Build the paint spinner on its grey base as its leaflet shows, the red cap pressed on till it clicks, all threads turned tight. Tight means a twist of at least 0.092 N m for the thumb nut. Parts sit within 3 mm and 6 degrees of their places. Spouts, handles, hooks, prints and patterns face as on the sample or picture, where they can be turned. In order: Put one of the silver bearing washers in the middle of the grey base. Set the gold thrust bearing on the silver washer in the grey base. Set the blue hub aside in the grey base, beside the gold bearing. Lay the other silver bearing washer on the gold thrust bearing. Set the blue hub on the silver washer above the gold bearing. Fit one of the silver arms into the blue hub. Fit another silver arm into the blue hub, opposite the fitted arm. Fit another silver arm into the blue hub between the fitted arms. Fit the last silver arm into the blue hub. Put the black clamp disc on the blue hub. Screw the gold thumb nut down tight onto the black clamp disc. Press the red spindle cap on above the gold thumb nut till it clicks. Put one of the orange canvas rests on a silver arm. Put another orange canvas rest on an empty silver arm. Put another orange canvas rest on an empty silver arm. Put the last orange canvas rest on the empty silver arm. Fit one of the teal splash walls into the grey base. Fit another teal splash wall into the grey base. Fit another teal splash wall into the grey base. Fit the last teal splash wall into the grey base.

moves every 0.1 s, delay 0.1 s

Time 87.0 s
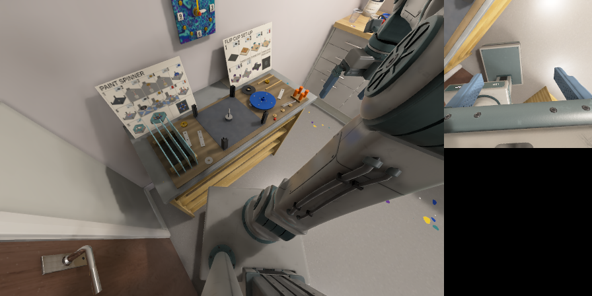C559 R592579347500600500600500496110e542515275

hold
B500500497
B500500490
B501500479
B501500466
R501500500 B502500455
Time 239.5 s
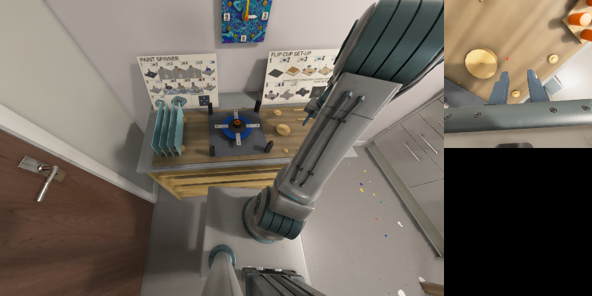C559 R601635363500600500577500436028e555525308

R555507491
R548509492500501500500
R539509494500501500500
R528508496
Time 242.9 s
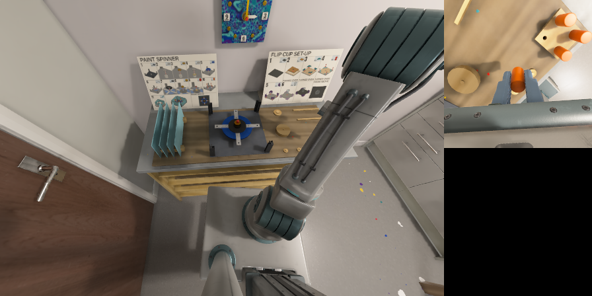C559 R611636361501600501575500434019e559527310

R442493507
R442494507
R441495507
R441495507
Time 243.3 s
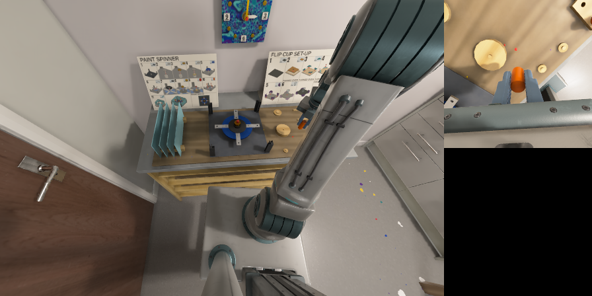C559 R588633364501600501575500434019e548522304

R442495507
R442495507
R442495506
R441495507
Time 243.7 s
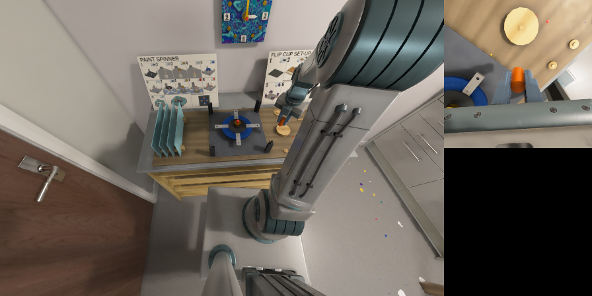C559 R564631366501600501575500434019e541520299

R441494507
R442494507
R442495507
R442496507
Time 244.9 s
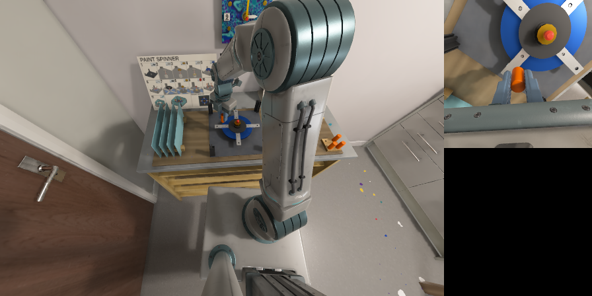C559 R497635374501600501575500434019e521524306

R488506501
R496503500
hold
R500500500
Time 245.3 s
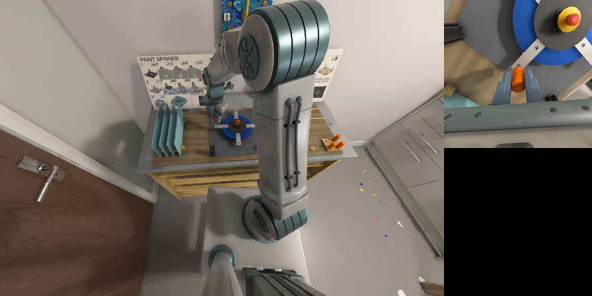C559 R491638375501600501575500434019e517526309

hold
R500501500
R501506499
R501512499
R501515499
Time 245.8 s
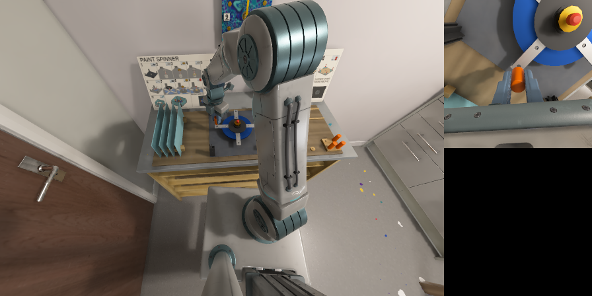C559 R491640375501600501575500434019e517526310

R501515500
R501514500
R500514500
R500509500
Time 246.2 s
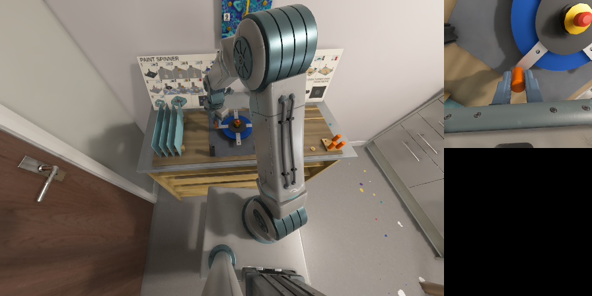C559 R491645375501600501575500434019e516528312

hold
hold
R500503499500498500500
R500500498500497499500
R500498497500497499500
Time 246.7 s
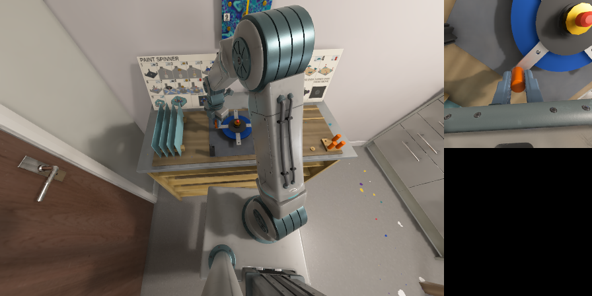C559 R491646375501600502575500434019e515529313

R500496497500497500500
R500496498
hold
hold
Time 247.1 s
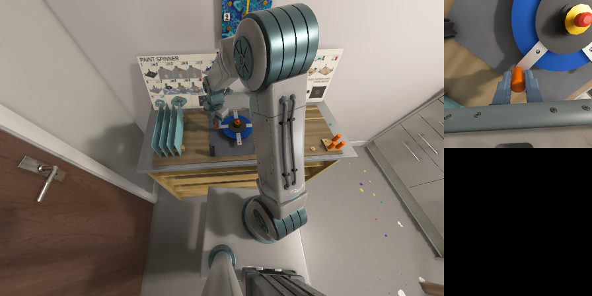C559 R491645374502600502578500437019e516528312

R500499500500500500516
hold
hold
hold
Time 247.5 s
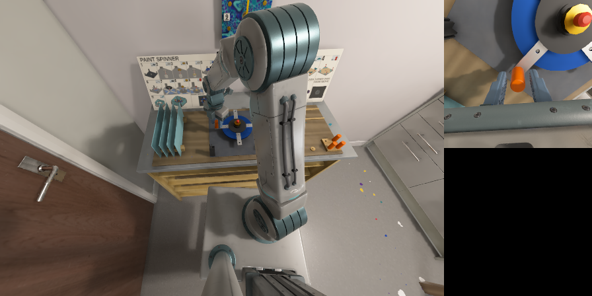C559 R491645374502600502578500437035e516528311

R500499500
R500491500
R501481500499500501500
R504470499
R511466498499500501500
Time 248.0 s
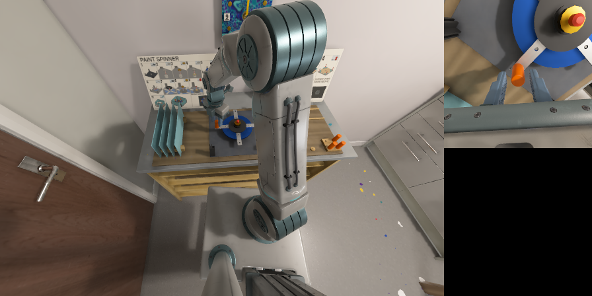C559 R492640374501600501578500437035e517527310

R527472495
R545482492
R557492490
R559498489
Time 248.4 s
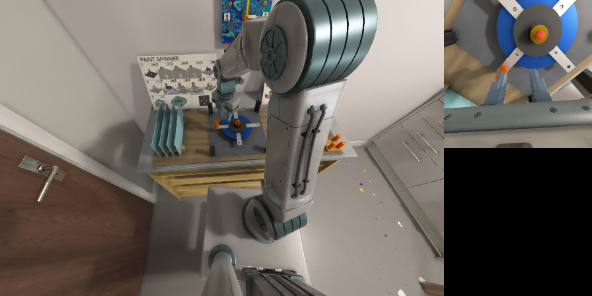C559 R504630371500600501578500437035e524522302

R559502489
R560502489
R560502489
R560502489
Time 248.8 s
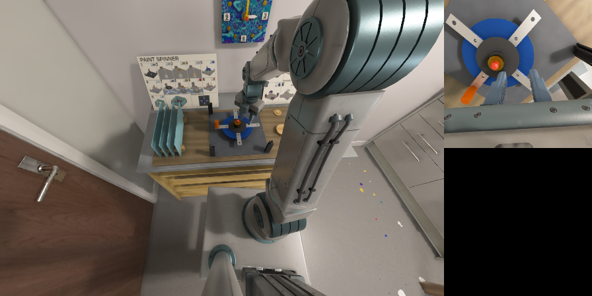C559 R528630367500600501578500437035e531519296

R559503489
R559503489
R559503489
R560502490
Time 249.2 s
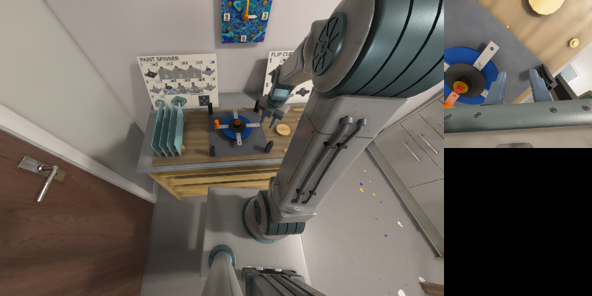C559 R552631362500600500578500437035e537518294

R560502490
R560502490
R559503489
R560503489
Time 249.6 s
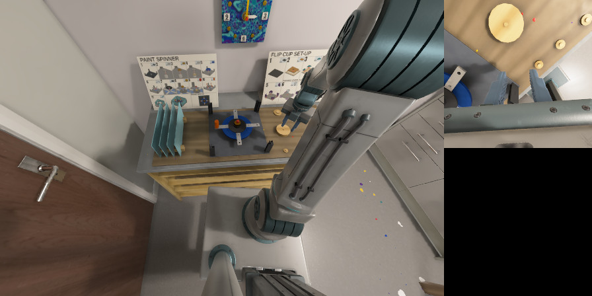C559 R576632358500600500578500437035e543519296

R559503489
R560503489
R559502489
R560502489
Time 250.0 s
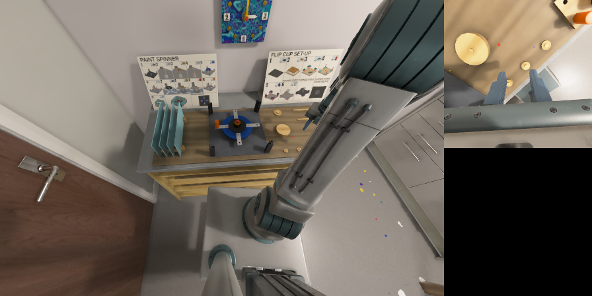C559 R599633354500600500578500437035e551521300

R559504489
R556507489
R548511491
R539513493
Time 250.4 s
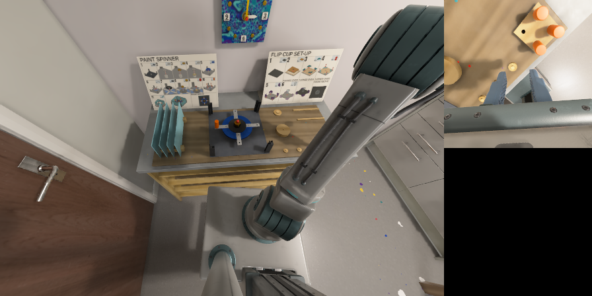C559 R622635349500600500578500437035e562526306

R526513496
R516512497
hold
R502502500
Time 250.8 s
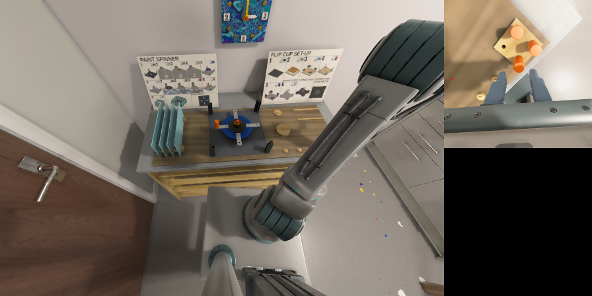C559 R632640347500600500578500437035e570531310

hold
R500500500
hold
R500500500
R500501500
R500509500
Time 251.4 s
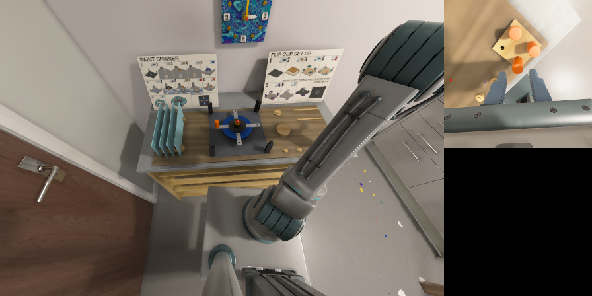C559 R632641348501600500578500437035e570531310

R500518500
R500526501
R500528501
R500525500
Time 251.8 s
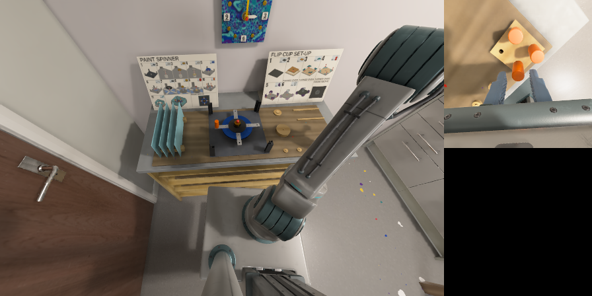C559 R633648348501600500578500437035e572533312

R500518499
R500509499
R500503500
hold
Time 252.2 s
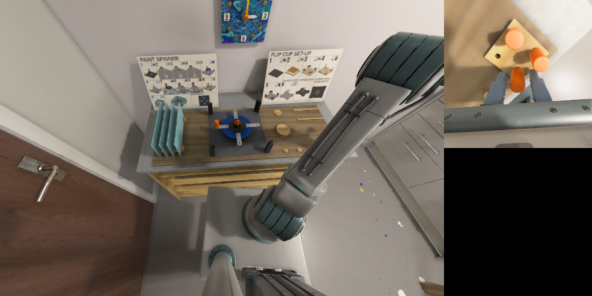C559 R633654348501600500578499437035e575537315

hold
R500499500500500500474
hold
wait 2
R500495500
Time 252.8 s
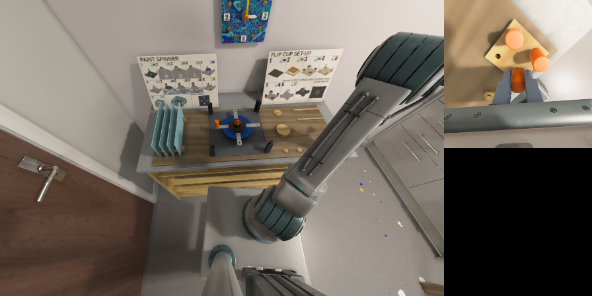C559 R633654348501600500578499437019e575537315

R499486500
R492476504
R479470510
R466471516
